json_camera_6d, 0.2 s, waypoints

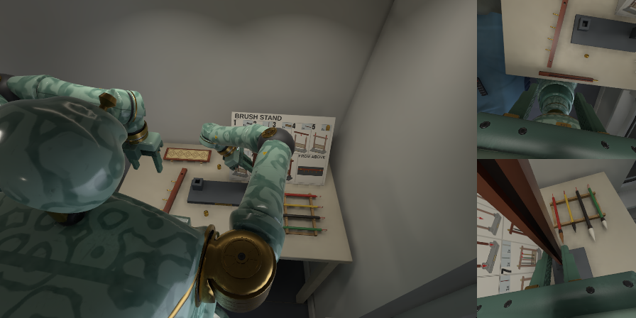R 51 31 943, 67 53 52, -7 74 -67, 17. L -264 21 723, -2 67 74, 99 13 -10, 60. Base. Camera 893, 2 -67 -74
{"right": {"position": [0.051, 0.031, 0.943], "rotation": [0.737, -0.411, -0.536, -0.071, 0.742, -0.666], "gripper": 0.017}, "left": {"position": [-0.264, 0.021, 0.723], "rotation": [0.161, -0.731, 0.663, 0.987, 0.131, -0.095], "gripper": 0.060}, "base": [0.000, 0.000, 0.000]}

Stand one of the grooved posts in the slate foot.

{"right": {"position": [0.051, 0.032, 0.945], "rotation": [0.737, -0.411, -0.537, -0.071, 0.742, -0.666], "gripper": 0.036}, "left": {"position": [-0.264, 0.021, 0.723], "rotation": [0.161, -0.731, 0.663, 0.987, 0.132, -0.095], "gripper": 0.060}, "base": [0.000, 0.000, 0.000]}
